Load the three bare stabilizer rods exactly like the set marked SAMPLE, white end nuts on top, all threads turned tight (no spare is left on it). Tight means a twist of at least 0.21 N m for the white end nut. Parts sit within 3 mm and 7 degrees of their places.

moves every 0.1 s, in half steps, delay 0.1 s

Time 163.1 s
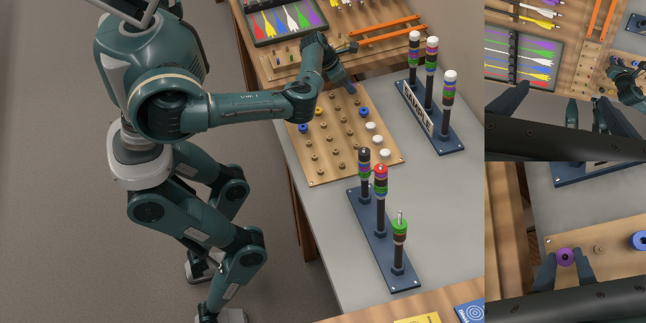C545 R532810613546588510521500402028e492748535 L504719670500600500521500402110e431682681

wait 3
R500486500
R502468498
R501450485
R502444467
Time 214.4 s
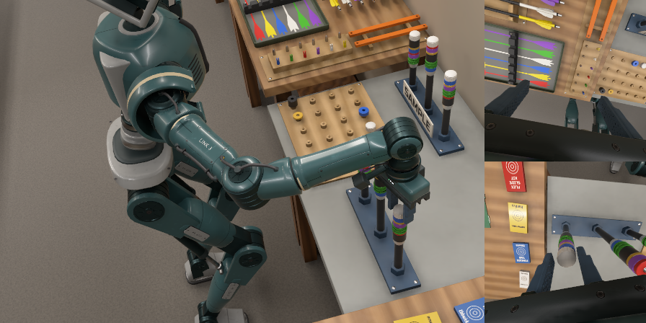C545 R539760454500600500443500582037e465723453 L504719670500600500521500402110e431682681

R500500502500394500500
R500500500500394500500
R500500500498394500500
R500500500498394498500
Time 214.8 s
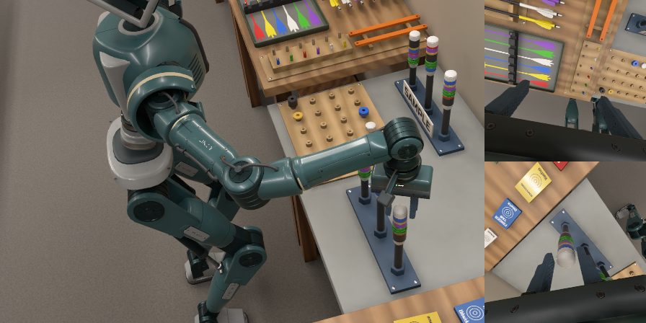C545 R539760454500600500402500519037e466723453 L504719670500600500521500402110e431682681

R500500500500394498500
R500500498500394500500
R500500500500394500500
R500500502500392500500
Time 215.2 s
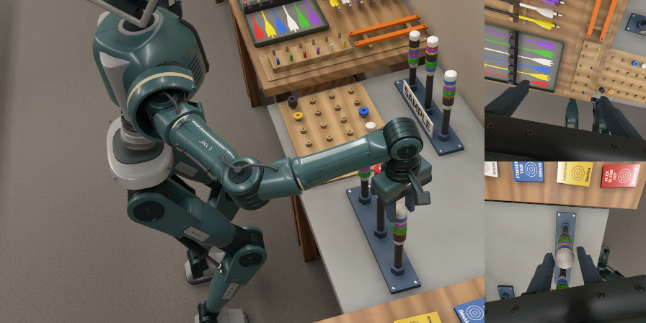C545 R538760454500600500418500443037e466723453 L504719670500600500521500402110e431682681

R500500500500394498500e498492498
R500500500500394498500
R500500498500394500500
R500500500500394500500
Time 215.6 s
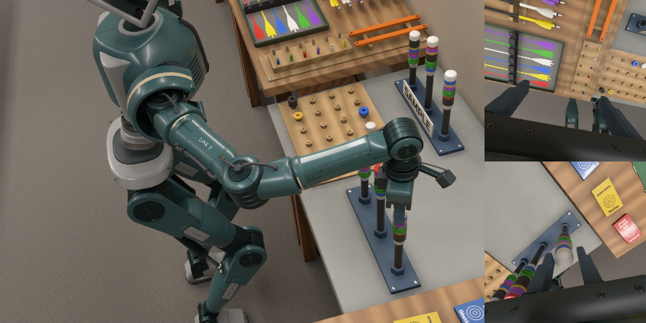C545 R539760454500600500474500404037e465723453 L504719670500600500521500402110e431682681

R500500500500394498500
R500500500500392498500
R500500500498394500500
R500500500498394500500
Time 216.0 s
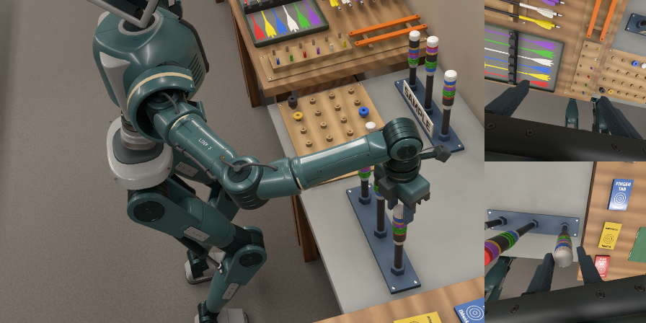C545 R538760454500600500559500419037e465723453 L504719670500600500521500402110e431682681

R500500500500396500500
R500500500500394500500
R500500500500394500500
R500500500500394498500
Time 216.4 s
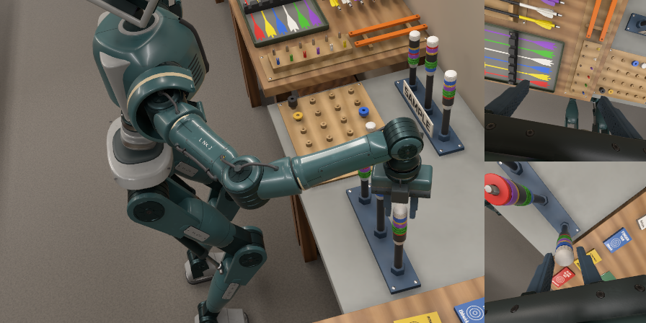C545 R539760454500600500599500486037e466723453 L504719670500600500521500402110e431682681

R500500500500394498500e498494498
R500500500500394500500
R500500500500394500500
R500500500498394500500
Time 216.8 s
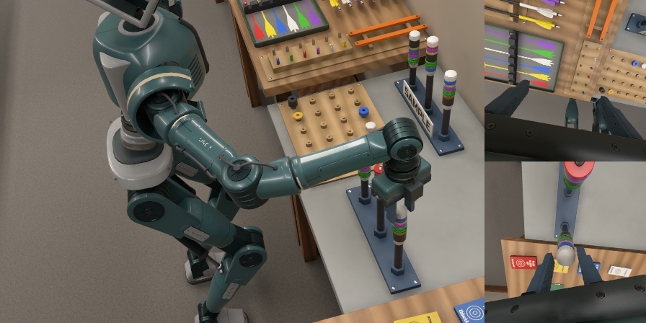C545 R538760454500600500579500561037e465722453 L504719670500600500521500402110e431682681

R500500500498402498478
R500500502500454500500
R500500500500514500500
R499500496500562500500
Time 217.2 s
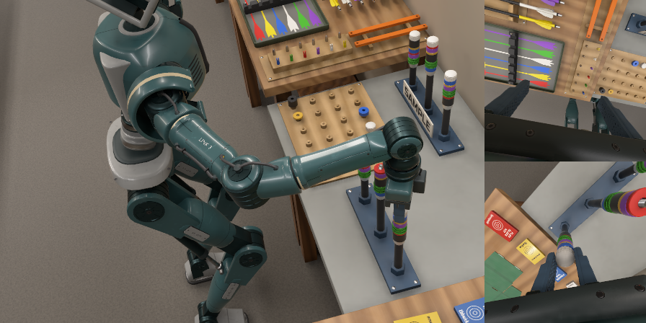C545 R539760454500600500530500595028e465722453 L504719670500600500521500402110e431682681

R499500496500592500500
R499500496500606502500
R500500498502608502500
R500500498500606500500e496494499
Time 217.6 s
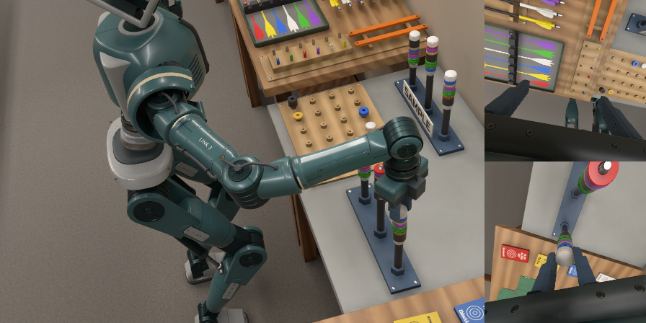C545 R539760454500600500571500570027e466723453 L504719670500600500521500402110e431682681

R500500498500608500500
R500500498500606500500
R500500498500606500500
R500500498500606500500
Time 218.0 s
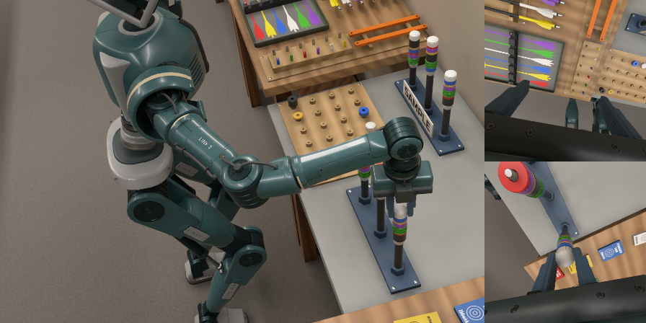C545 R538760454500600500599500489027e465722453 L504719670500600500521500402110e431682681

R500500498500606500500
R502500498500606500500
R502500498502606500500
R502500498502606500500
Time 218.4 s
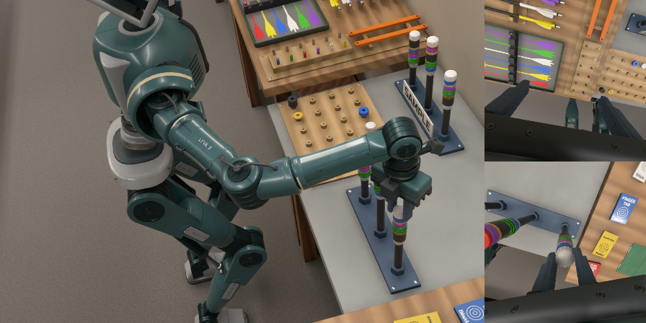C545 R538760454500600500562500422027e465723453 L504719670500600500521500402110e431682681

R501500496502606502500
R501500496500606502500
R501500496500606500500
R501500496500608500500e500494500
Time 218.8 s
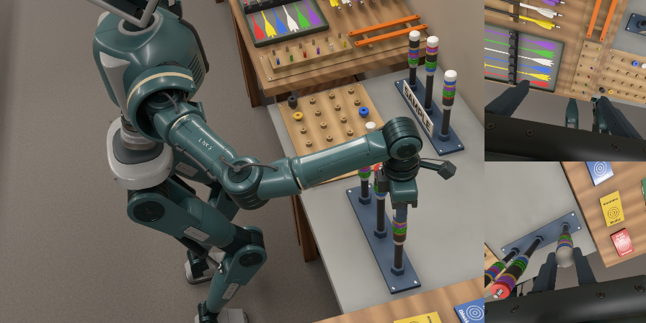C545 R538760454500600500489500401027e465723453 L504719670500600500521500402110e431682681

R501500496500608500500
R501500496500606500500
R501500494500606500500
R501500494502606500500
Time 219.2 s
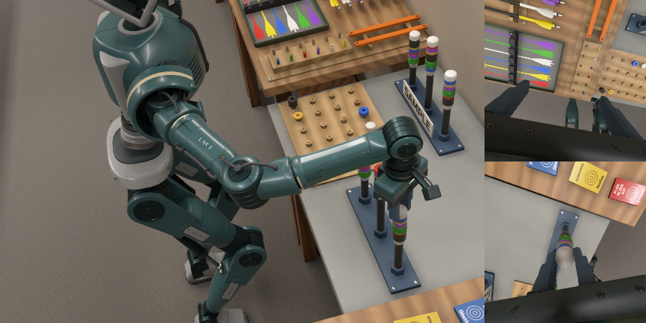C545 R538760455500600500421500438027e465723453 L504719670500600500521500402110e431681681

R501500494500606500500
R501500494500606500500
R501500494500608500500
R499500494500608500500
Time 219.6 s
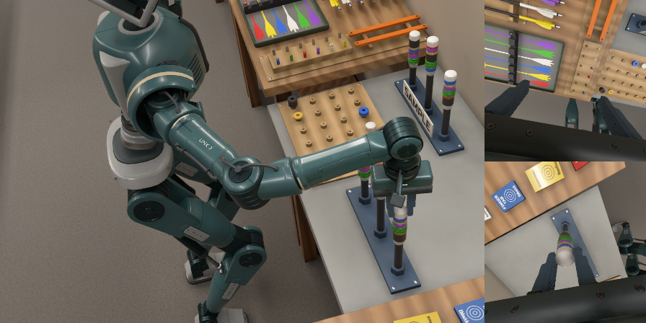C545 R539760455500600500401500512027e466723453 L504719670500600500521500402110e431681681

R499500494500606500500
R499500494500606502500
R499500494500600502500e500494502
R499500494500564502500
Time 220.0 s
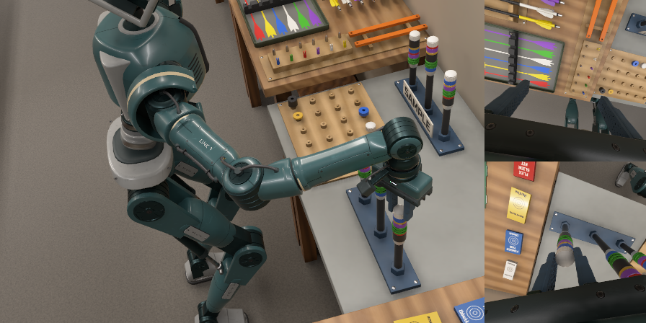C545 R539760455500600500431500572027e466724453 L504719670500600500521500402110e431681681

hold
hold
hold
R500500500500500500500
hold
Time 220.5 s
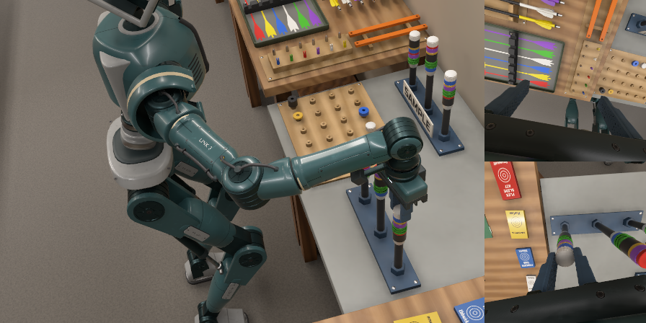C545 R539760454500600500462500593027e465723453 L504719670500600500521500402110e431682681

hold
hold
R499500496500492500510
R499500494500478500500
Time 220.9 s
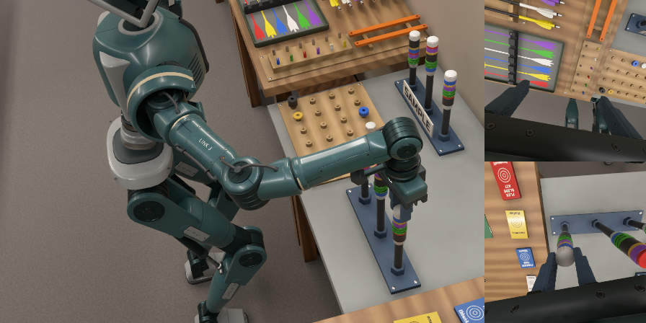C545 R539760454500600500463500593027e465723453 L504719670500600500521500402110e431682681

R499500496500444500500
R500500500498412500500
R500500502498396500500
R500500502500392500500
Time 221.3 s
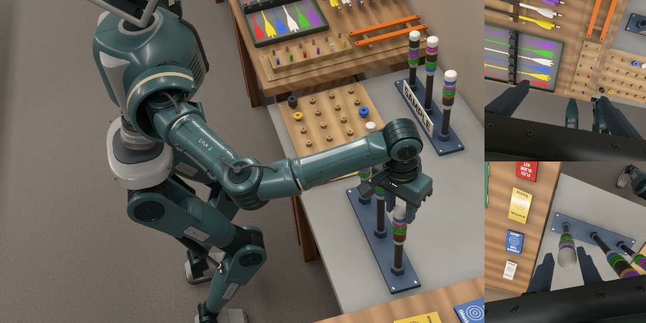C545 R539760454500600500423500564037e465723453 L504719670500600500521500402110e431682681

R498500500500394500500
R500500500500394500500
R500498498500392498500
R500500500500394498500
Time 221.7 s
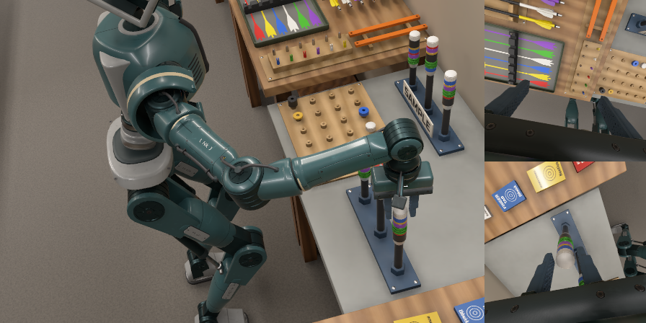C545 R539760454500600500401500489037e466723453 L504719670500600500521500402110e431682681

R500500500498394498500
R500500500498392500500
R500500500500394500500
R500500500500394500500e498492500
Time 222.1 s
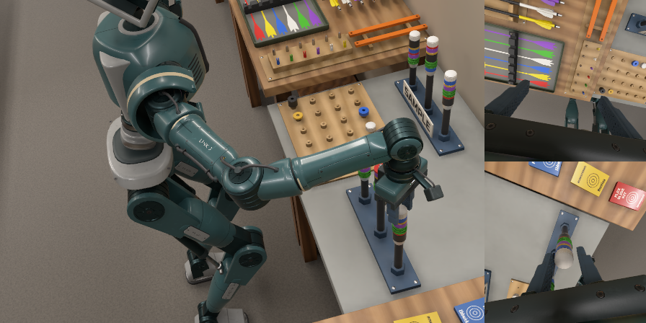C545 R538760454500600500439500421037e466724453 L504719670500600500521500402110e431682681

R500500500500394498500
R500498500500394498500
R500500500500394500500
R500500500498394500500
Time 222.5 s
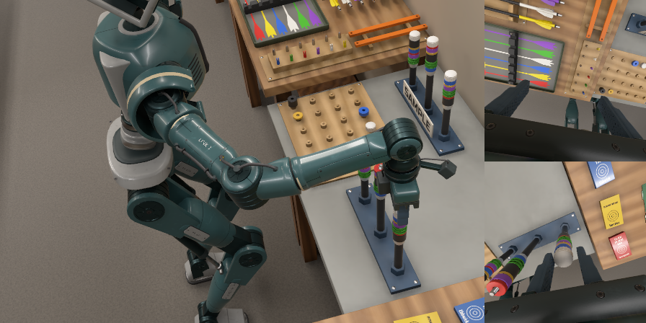C545 R538760454500600500514500401037e465723453 L504719670500600500521500402110e431682681

R500500500500394498500
R500500500500392500500
R500500500500392500500
R500500500500394500500
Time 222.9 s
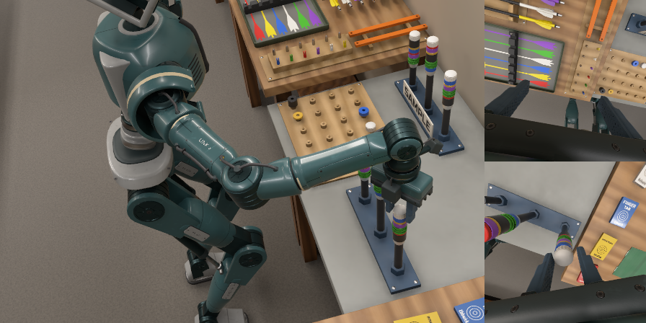C545 R538760454500600500581500441037e465723453 L504719670500600500521500402110e431682681

R500500500500394498500
R500500500500394498500
R500500500498394500500
R500500500498404500478
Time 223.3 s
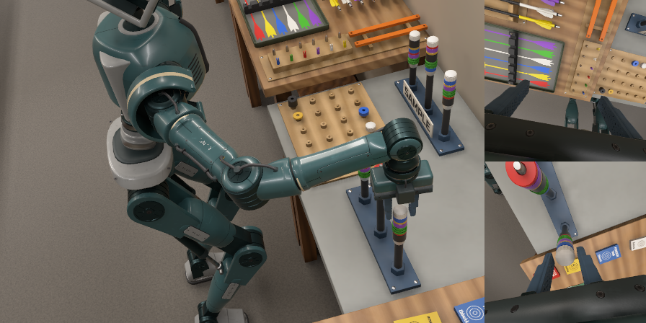C545 R538760454500600500599500516037e465723453 L504719670500600500521500402110e431682681

R500500500500454500500e500492500
R500500500500512500500
R498500498500560500500
R498500498500588500500
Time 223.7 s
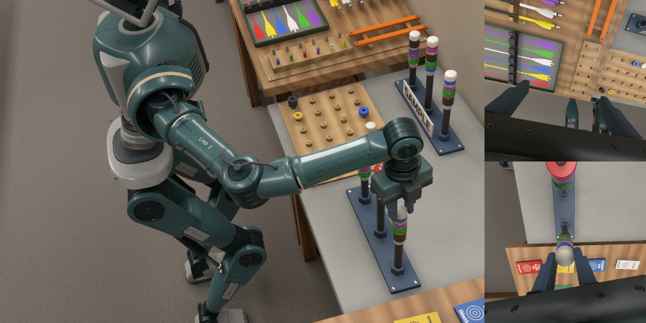C545 R539760454500600500591500540028e465722453 L504719670500600500521500402110e431681681

R500500498500598500500
R500500498502600500500
R500500498502600500500
R500500498500600500500
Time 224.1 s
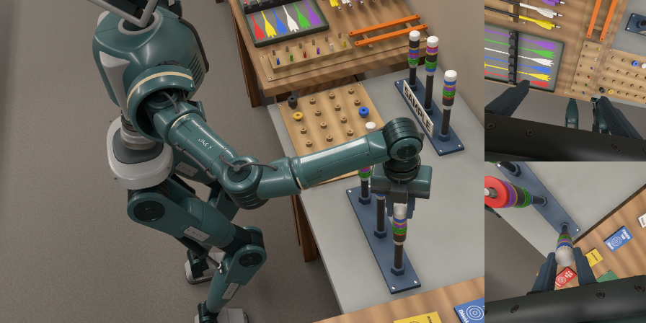C545 R538760454500600500596500473027e465723453 L504719670500600500521500402110e431681681

R502500498500600502500
R502500498500600502500
R502500498500600500500
R502500498500600500500
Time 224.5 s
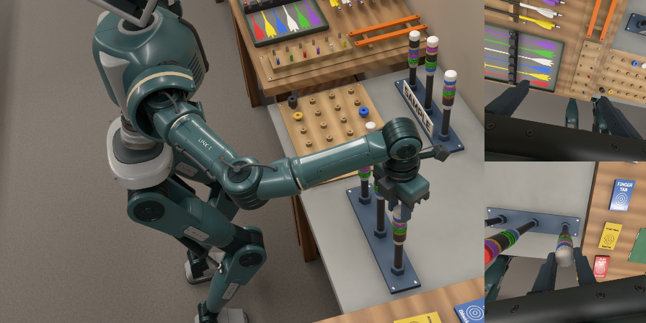C545 R538760454500600500545500411027e465723453 L504719670500600500521500402110e431681681

R503500495500600500500e500494502
R503500495500600500500
R503500495502600500500
R503500495502600500500
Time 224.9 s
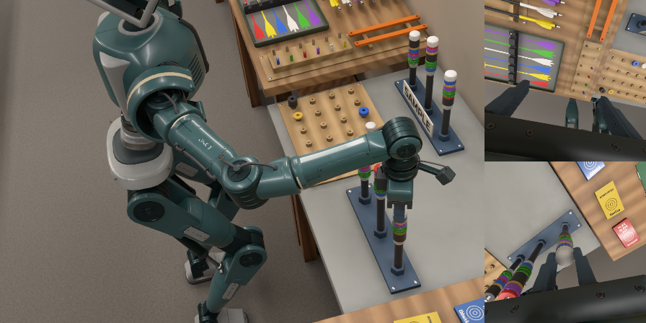C545 R538760454500600500473500404027e465723453 L504719670500600500521500402110e431682681

R503500493500600500500
R503500493500600500500
R503500493500602500500
R503500493500596500500
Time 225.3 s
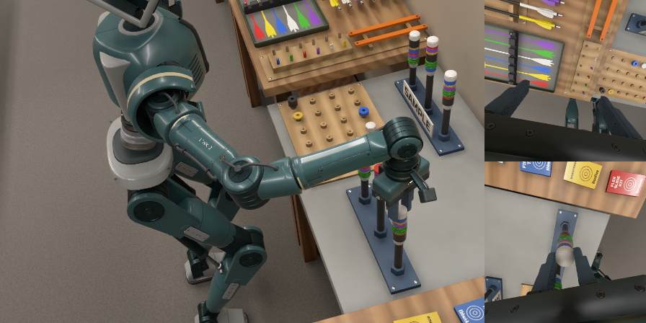C545 R538761455499600500421500439027e466723453 L504719670500600500521500402110e431682681

R499500494500560500500
R499500496498522500500
hold
hold
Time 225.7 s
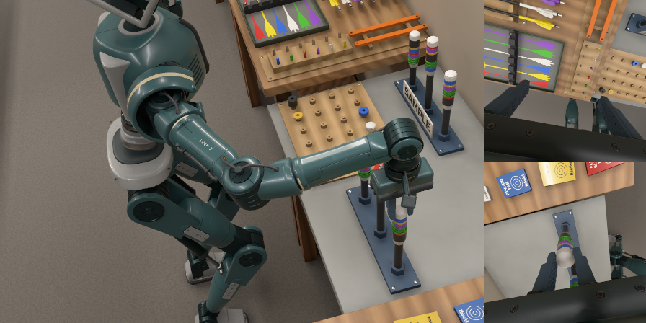C545 R539761454500600500402500479026e466724453 L504719670500600500521500402110e431682681

R499500496500522500500
R499500496500540500500
R499500496500532500500
hold
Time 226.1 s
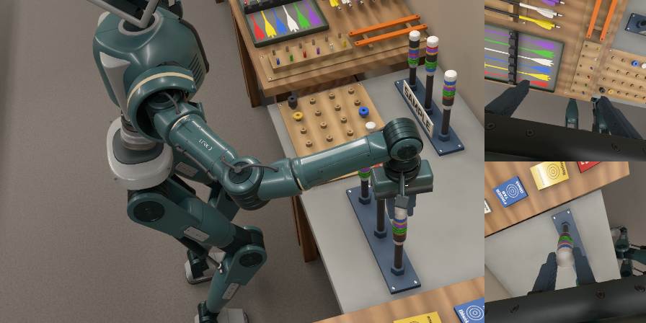C545 R539761454500600500400500493026e466724453 L504719670500600500521500402110e431682681

hold
R499500496500502500518
hold
R500500500500502500500
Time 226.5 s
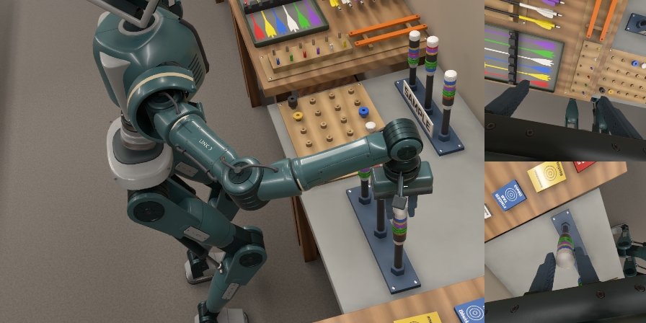C545 R538761454500600500400500498037e465724453 L504719670500600500521500402110e431682681

hold
R500498502
R500486500500498500500
R500470502500496500500
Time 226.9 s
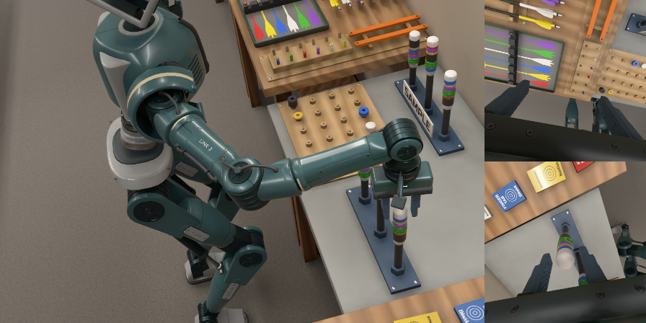C545 R538760454500600500400500499044e465724453 L504719670500600500521500402110e431682681

R500458512500484500500
R501454528500472500500
R503452558498458500500
R505452589498448500500e520476519
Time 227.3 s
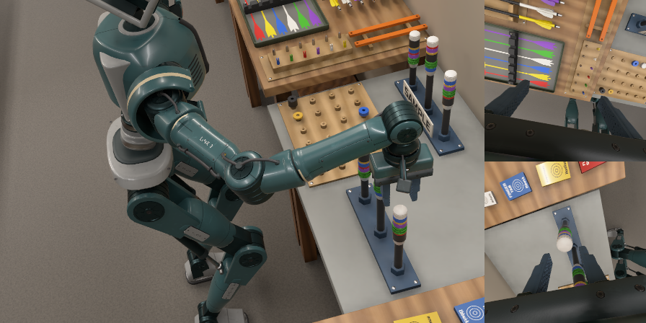C545 R538752457500600501401500488044e467721455 L504719670500600500521500402110e431682681

R504456609500442500500e525478524
R504466619500438500500e526478528
R505496621500436500500e526488528
R504524619502436500500
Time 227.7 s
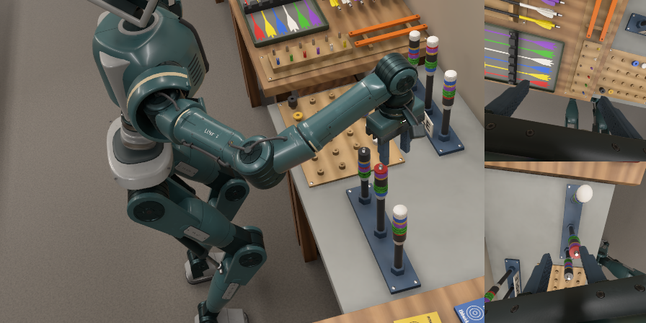C545 R540743482500600499418500442044e473717460 L504719670500600500521500402110e431682681

R503554611502436502500
R503574603500436500500
R504584599500438500500
R504586597502436500500
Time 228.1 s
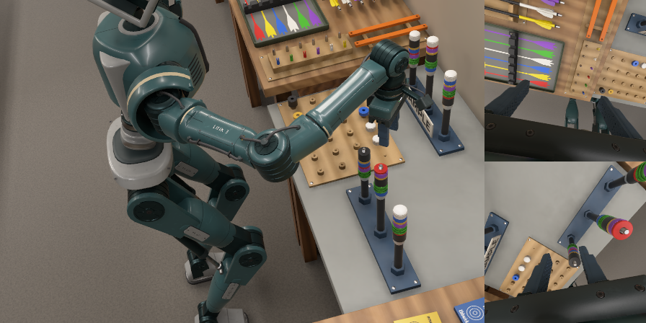C545 R541755506500600499455499411044e479719466 L504719670500600500521500402110e431682681

R504586595502436500500
R504586595502436500500
R504584597502438500500
R504584597500438500500
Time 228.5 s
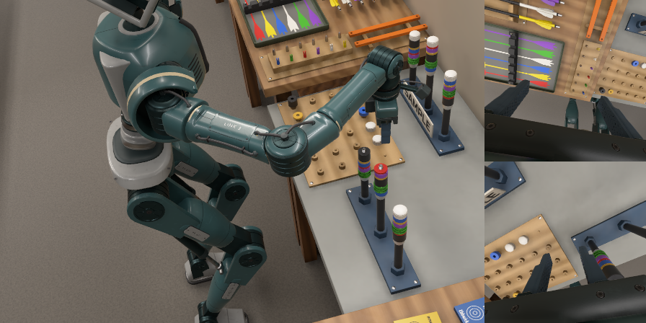C545 R542774527499600500502500400044e486726475 L504719670500600500521500402110e431682681

R502584597500436498500
R504582595502438498500
R504576587502442500500
R502568575502450500500
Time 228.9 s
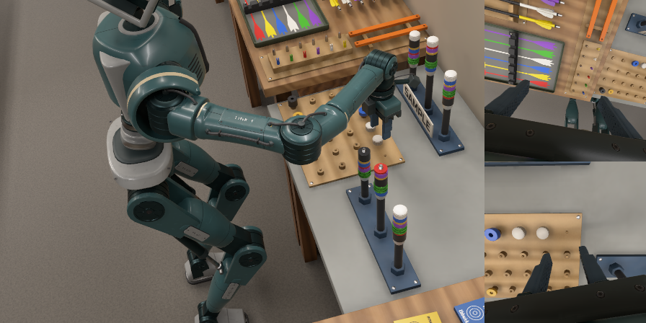C545 R542792548499600500547500412044e492734489 L504719670500600501521500402110e431682681

R502550555502464498500
R502528534500478498500
R501512516500490500500
hold
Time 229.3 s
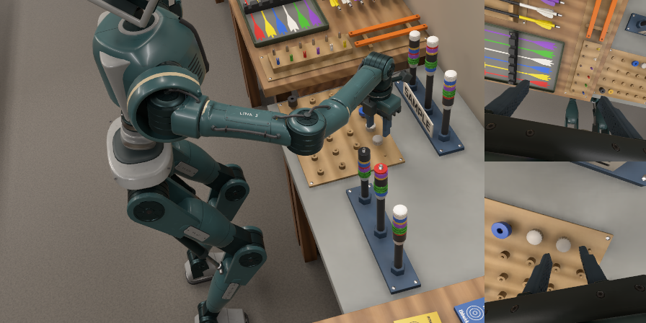C545 R543802558500600500567500426044e495739501 L504719670500600500521500402110e431682681

hold
hold
hold
R500512500
R498526500
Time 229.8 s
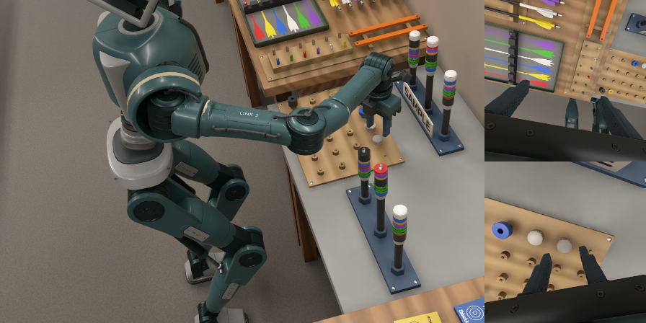C545 R543802558499600500567500426044e495739501 L504719670500600500521500402110e431682681

R498542500
R500550500
R500540500
R500522500
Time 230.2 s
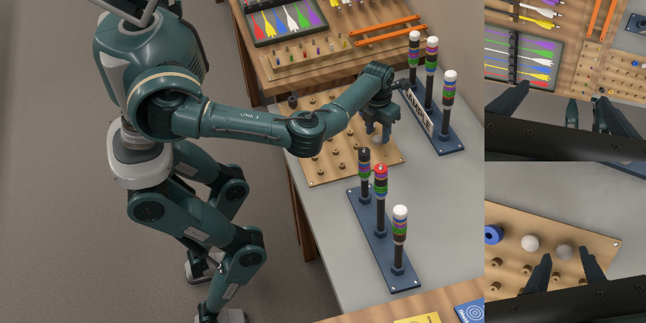C545 R543810558499600500567500426044e494743502 L504719670500600500521500402110e431682681

R500510500
hold
hold
R500498500500498500471
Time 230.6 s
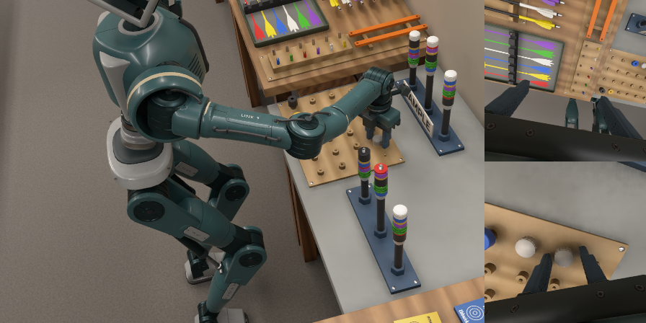C545 R543813558499600500567500426044e494744503 L504719670500600500521500402110e431682681

hold
hold
hold
hold
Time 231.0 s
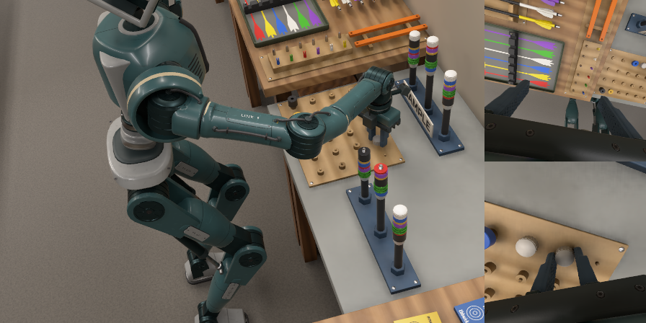C545 R543813558499600500568500426028e494744503 L504719670500600500521500402110e431682681

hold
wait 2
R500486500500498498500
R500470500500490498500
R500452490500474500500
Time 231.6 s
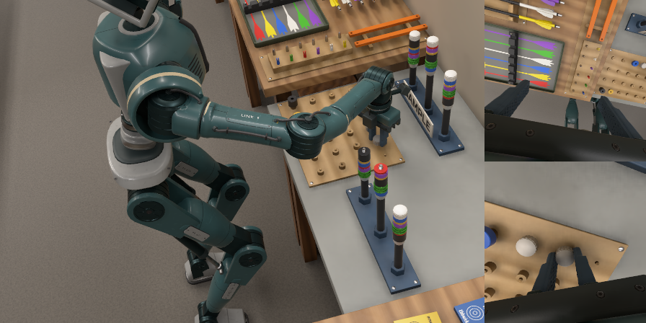C545 R543812558500600500568500427027e494744502 L504719670500600500521500402110e431682681

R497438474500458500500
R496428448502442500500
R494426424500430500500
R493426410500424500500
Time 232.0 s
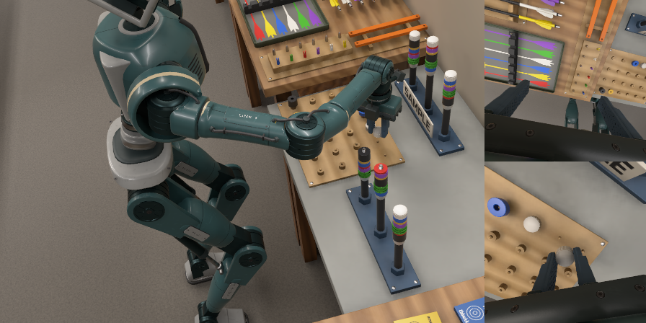C545 R542799552501600500587500450027e494737495 L504719670500600500521500402110e431682681

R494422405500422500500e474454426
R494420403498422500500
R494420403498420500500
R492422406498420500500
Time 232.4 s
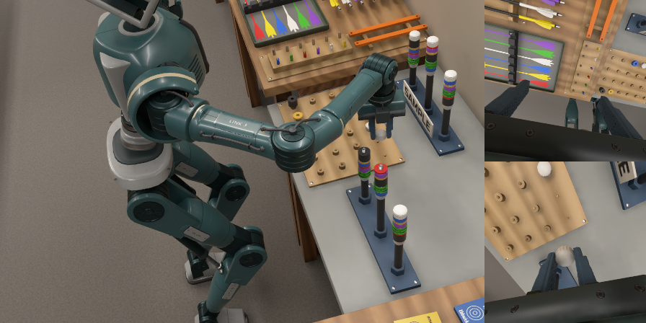C545 R541782532501600500600499506027e488728478 L504719670500600500521500402110e431682681

R492422404498420500500
R494420403500420500500
R494420405500420500500
R494422403498420500500
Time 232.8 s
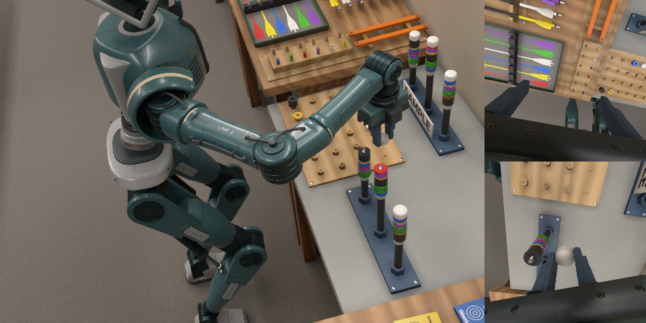C545 R539767514500600500583500555027e480722467 L504719670500600500521500402110e431682681

R494428403498422500500
R494448405498428498500
R493472412498438498500
R496488434498454500500
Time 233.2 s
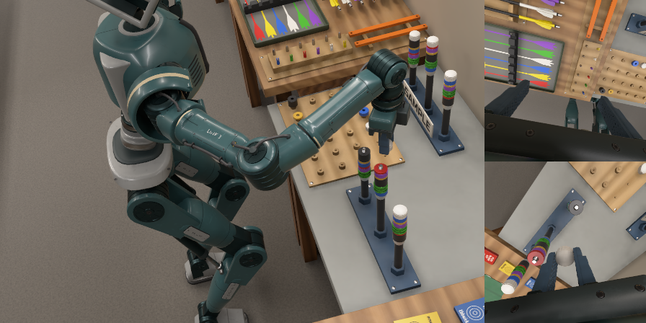C545 R538751493500600501539499592027e473719460 L504719670500600500521500402110e431682681

R498498458500472500500
R501502482500486500500
hold
hold
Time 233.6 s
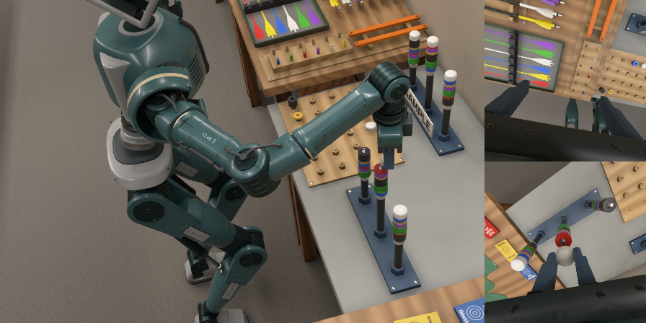C545 R537749480500600501510499600027e470719457 L504719670500600500521500402110e431682681

hold
R496500501
R492502501
R490504502
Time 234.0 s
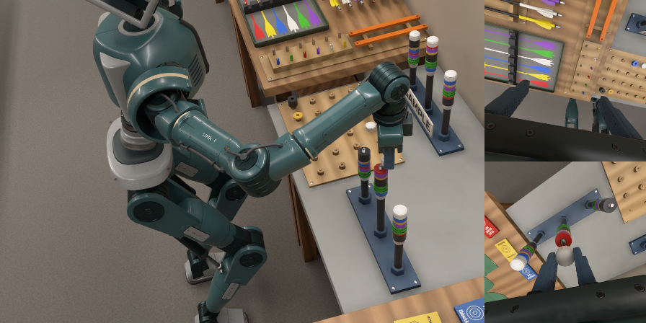C545 R537749481500600500510500600027e470719457 L504719670500600500521500402110e431682681

R490504500
R488504500
R488504502
R492504501
